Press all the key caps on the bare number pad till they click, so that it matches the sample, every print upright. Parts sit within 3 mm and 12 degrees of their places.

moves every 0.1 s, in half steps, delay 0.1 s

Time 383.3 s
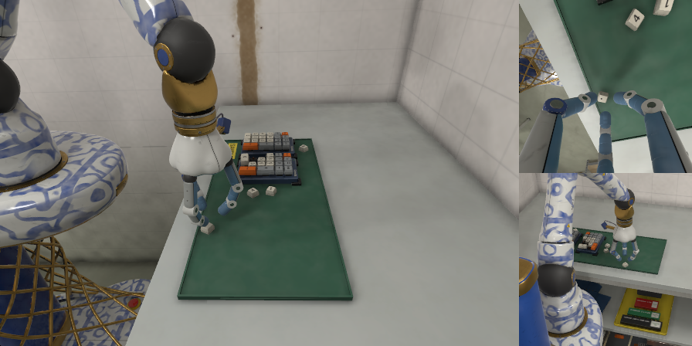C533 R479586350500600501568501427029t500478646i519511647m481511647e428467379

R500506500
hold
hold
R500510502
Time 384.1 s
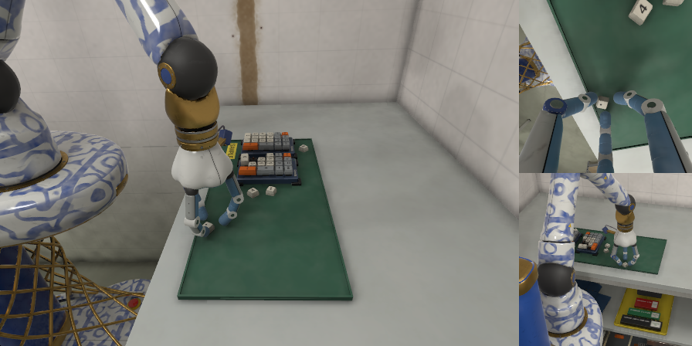C533 R479591350500600501569501427029t500478646i519511647m481511647e431469379

hold
hold
R496500499t500505500i495497500m505497500
R493500498
R496500499t500505500i495497500m505497500
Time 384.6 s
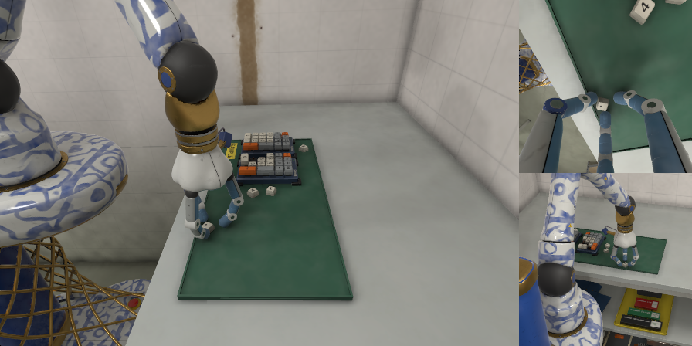C533 R478591350500600501569501427025t500480647i517510647m482510647e431469379

Rt500505500i495497500m505497500
Rt500505500i495497500m505497500
Rt500501500i498499499m502499499
Rt500503498i495497497m505497497
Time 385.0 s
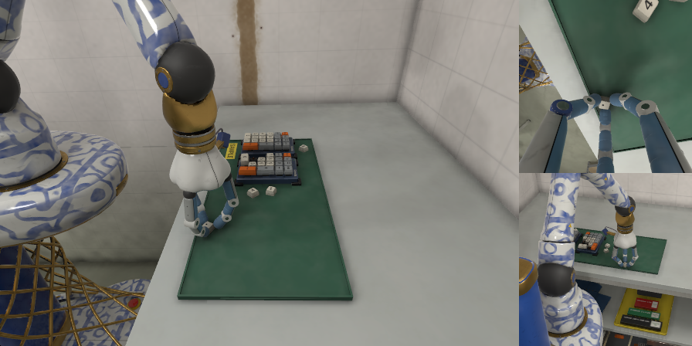C533 R478591350500600501569501427016t500484647i514508648m486508648e430469379

hold
hold
R500496500
R500492500m505498498
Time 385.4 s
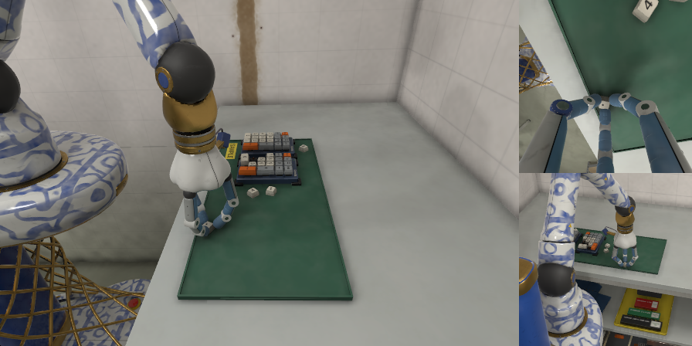C533 R478591350500600501569501427015t500484646i513508647m487507647e430469379

R500482500
R500474500
R500470500
R501470504498498500500
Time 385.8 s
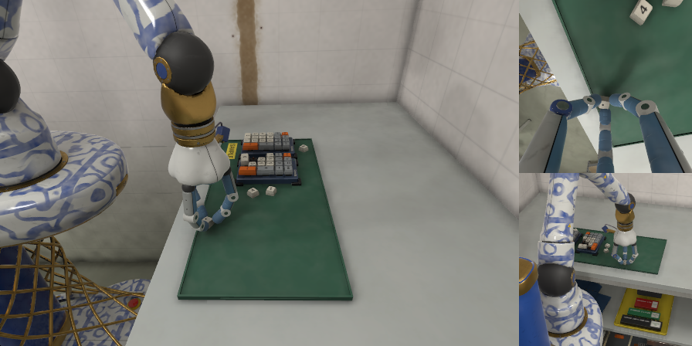C533 R478586350500600500569500427015t500484646i513508647m487507647e427466379

R504474516498494500500
R509480529500490500500
R515490544500484500500
R518498557500478500500
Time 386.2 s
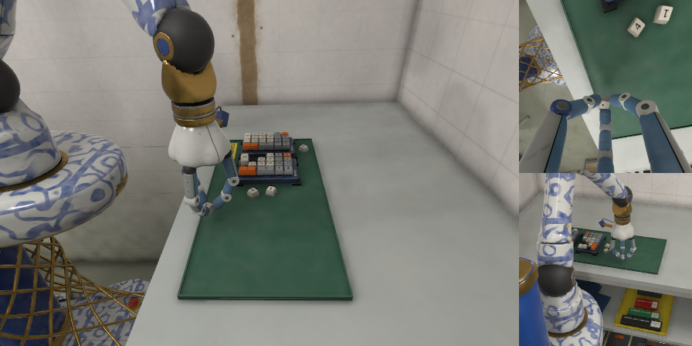C533 R479581354500600500573500431015t500484646i513508647m487507647e424465382

R521500571500474500500
R525500578502472500500
R525500580502470500500
R525500580500470500500
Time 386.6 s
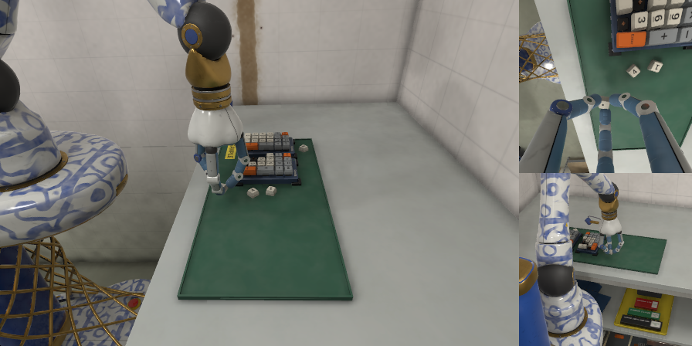C533 R484581370500600500585500447015t500484646i513508647m487507647e424465387

R525500578500472500500
R524500573500474500500
R518500559502478500500
R513500544502484500500
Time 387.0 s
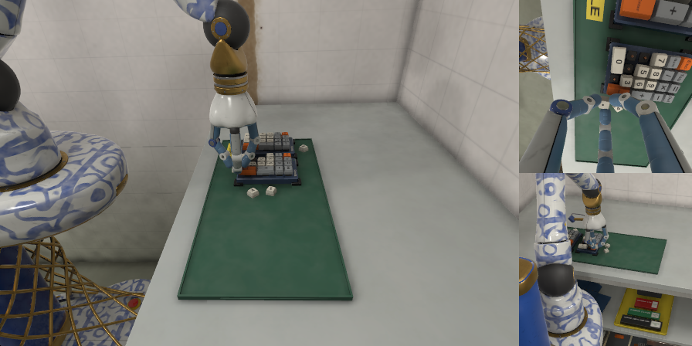C533 R489581387500600499594500466015t500484646i513508647m487507647e426467392

R508500527500490500500
R505500513500494500500
hold
R500500500
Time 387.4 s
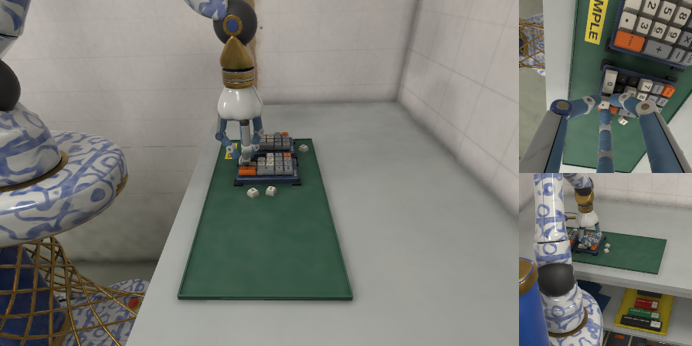C533 R491582392500600500596500473015t500484646i513508647m487507647e427468393

hold
hold
hold
R500502500500504500500
R500506500500508500500
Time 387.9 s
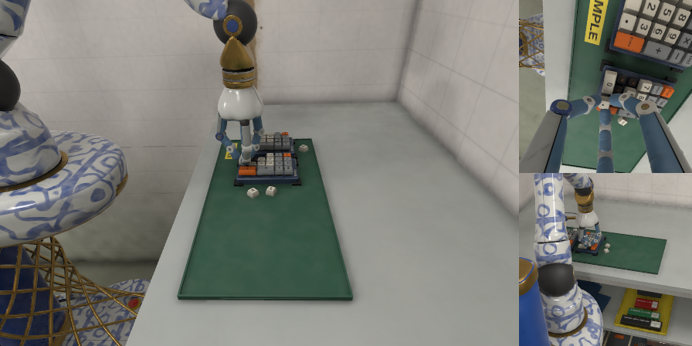C533 R491582392500600500596500472015t500484646i513508647m487507647e427468393

R502506500
R500504500
R500502500
hold
